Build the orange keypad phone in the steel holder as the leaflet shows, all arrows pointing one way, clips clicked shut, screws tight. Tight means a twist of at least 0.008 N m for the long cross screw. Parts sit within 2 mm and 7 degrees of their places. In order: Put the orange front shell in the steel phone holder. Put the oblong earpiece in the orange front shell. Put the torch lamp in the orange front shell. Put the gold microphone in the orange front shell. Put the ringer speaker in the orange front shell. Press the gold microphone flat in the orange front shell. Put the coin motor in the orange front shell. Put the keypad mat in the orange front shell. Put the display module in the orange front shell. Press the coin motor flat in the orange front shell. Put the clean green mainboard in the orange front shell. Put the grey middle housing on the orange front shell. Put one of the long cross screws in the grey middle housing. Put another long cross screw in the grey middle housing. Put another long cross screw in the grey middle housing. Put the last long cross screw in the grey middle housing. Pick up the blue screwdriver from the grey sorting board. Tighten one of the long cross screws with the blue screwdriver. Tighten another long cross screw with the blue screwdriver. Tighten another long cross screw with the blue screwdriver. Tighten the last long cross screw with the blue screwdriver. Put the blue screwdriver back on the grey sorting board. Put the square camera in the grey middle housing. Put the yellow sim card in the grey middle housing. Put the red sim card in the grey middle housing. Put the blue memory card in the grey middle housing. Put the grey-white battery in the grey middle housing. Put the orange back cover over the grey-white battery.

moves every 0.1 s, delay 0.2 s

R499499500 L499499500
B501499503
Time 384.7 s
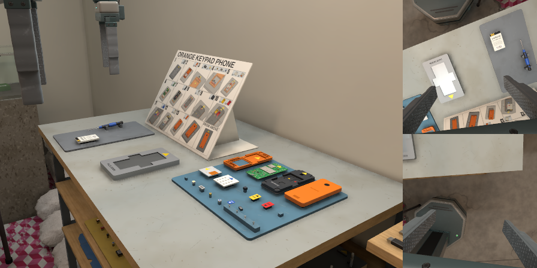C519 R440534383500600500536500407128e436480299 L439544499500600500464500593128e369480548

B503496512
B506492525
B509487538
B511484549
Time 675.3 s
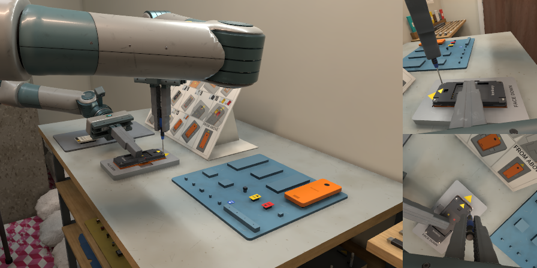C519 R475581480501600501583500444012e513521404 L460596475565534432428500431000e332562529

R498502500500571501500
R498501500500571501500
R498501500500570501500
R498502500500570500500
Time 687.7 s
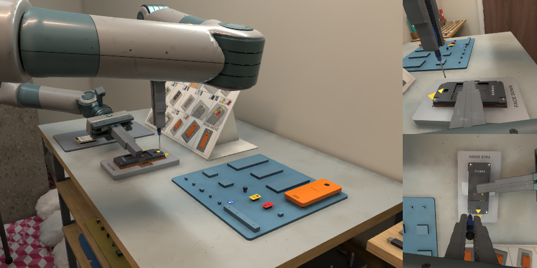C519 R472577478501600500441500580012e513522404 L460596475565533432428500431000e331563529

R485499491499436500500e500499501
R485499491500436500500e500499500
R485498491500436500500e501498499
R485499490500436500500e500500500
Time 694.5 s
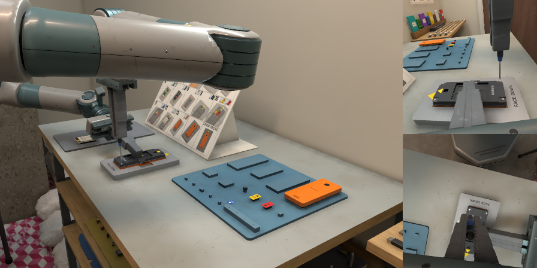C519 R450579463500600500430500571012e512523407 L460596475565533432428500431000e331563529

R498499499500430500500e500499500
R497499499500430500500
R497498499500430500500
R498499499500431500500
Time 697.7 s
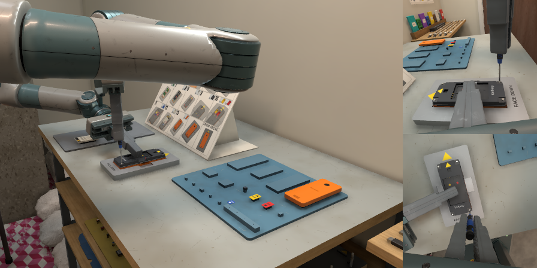C519 R450581463501600500498500400012e512524408 L460596475565534432428500431000e332563529

R499502501501571500500
R499502501501571501500
R499502501501571500500
R499502500501571500500e500501499
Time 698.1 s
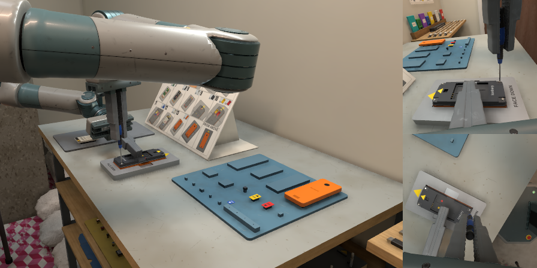C519 R450581463501600499424500436012e512525408 L460596475565533432428500431000e332563529

R499502500501570500500
R499502500501570500500
R500502500501570500500
R500502500501571500500
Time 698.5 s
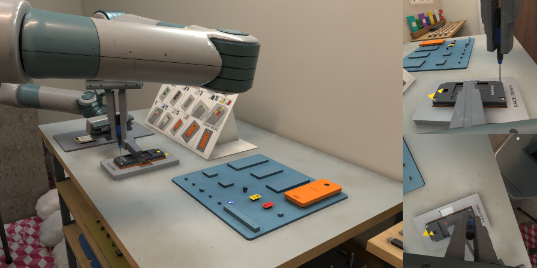C519 R450581463500600500401500515012e512525408 L460596475565533432428500431000e332563529

R499502499501571500500
R499502499501556499500
R499502499501533499500
hold
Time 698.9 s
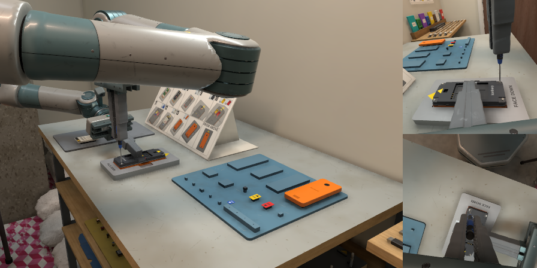C519 R450581463500600500437500577012e512526407 L460596475565533432428500431000e332563529

R499502500500504500500
hold
hold
R499502500500515500500e500498500
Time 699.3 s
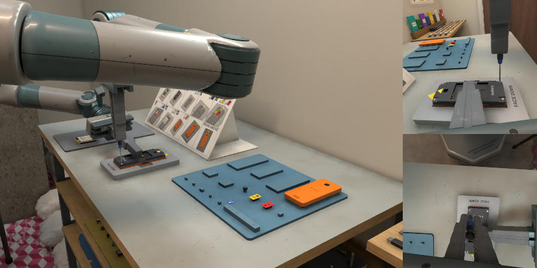C519 R450581463500600500452500588012e512527407 L460596475565533432428500431000e332563529

R499502499500538500500
R499502499501558500500
R499502499501567500500
R499500499500548500500
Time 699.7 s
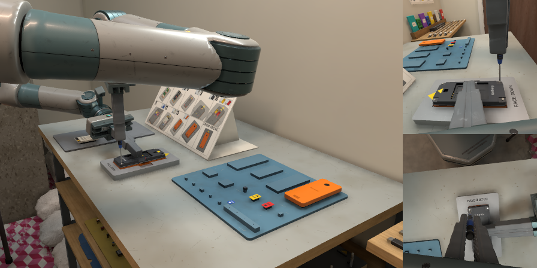C519 R451581463500600500486500599012e512526407 L460596475565534432428500431000e332563529

R499496500500505500500
R498494500500463500500e500495502
R498494500500440499500e501494502
R498496500500432499500e501495501
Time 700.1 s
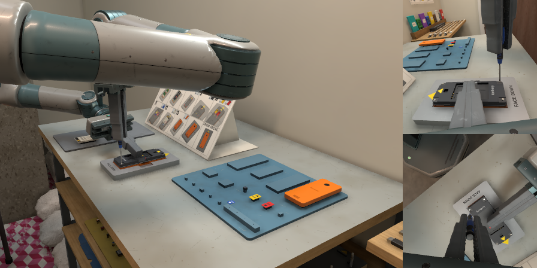C519 R451580463500600500507500600012e512526407 L460596475565533432428500431000e332563529

R498498500500431500500
R498499501500430500500
R498499500500430500500
R498499500500430500500
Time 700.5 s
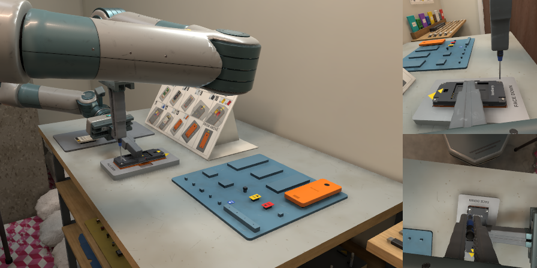C519 R450579463500600500431500572012e512525407 L460596475565534432428500431000e332562529

R498499500500430499500e499498503
R497499500500431499500
R497499500500430500500
R497499499499430500500
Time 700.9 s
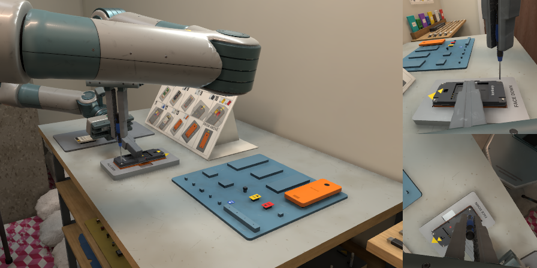C519 R450579463501600501400501496012e512525408 L460596475565533432428500431000e332563529

R498499499499430500500
R498499499500431499500e500497501
R498499499500431500500
R499499499500430500500
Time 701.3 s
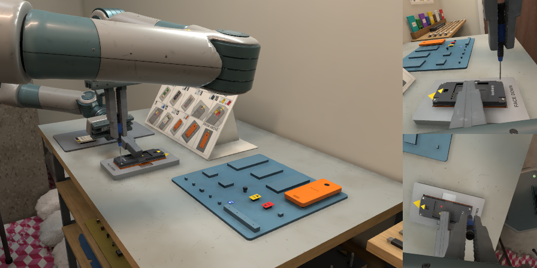C519 R450579463500600500429500429012e512525408 L460596475565533432428500431000e332563529

R499499498499430500500
R499499498500430499500
R499499498500430499500e501498499
R499499499500430499500
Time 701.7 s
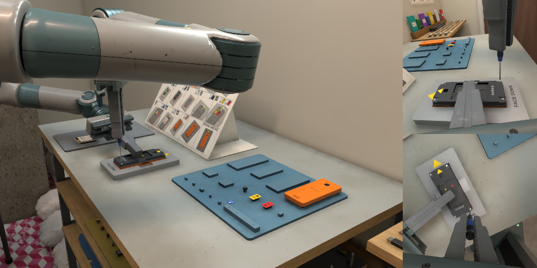C519 R450579463500600500517500401012e512524407 L460596475565533432428500431000e332563529

R499499499499430499500
R499499499499430500500
R500499499499430500500
R500499499500431500500e500497499
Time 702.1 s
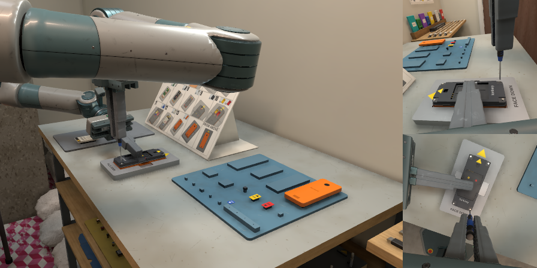C519 R450579463500600500585500448012e512524407 L460596475565533432428500431000e332563529

R500500500500431499500
R500501500500430499500
R499503500500441500500
R499504500500482500500
